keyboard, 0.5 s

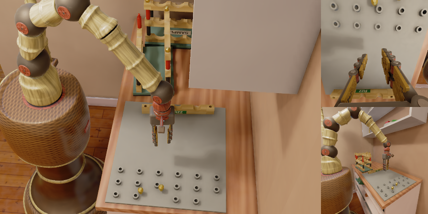R 0 1333 986, 0 100 1, -100 0 -1, 37. Base. Camera 1484, 0 76 65, 100 1 0

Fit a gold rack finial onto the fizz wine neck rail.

> a5 f50 s104
